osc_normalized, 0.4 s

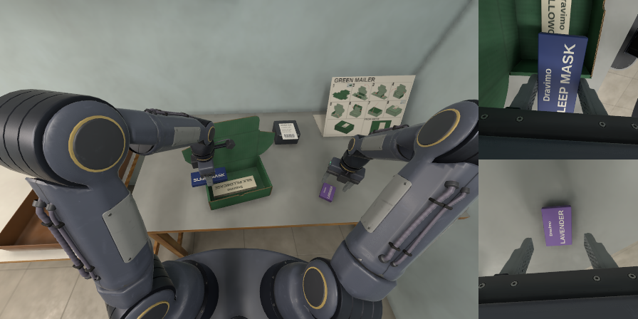R 421 -385 80, 0 0 -100, -49 -87 0, 72. L 412 112 154, -1 1 -100, -97 -22 0, 55. Base. Head 0 52. Camera 48 -1 721, 61 0 -79, 0 -100 0

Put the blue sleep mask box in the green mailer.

[0.000, 0.000, 0.000, 0.000, 0.000, 0.000, -0.31, 0.180, -0.518, -0.149, -0.008, -0.005, 0.049, 0.07, 0.000, 0.000, 0.000, 0.000, 0.000]
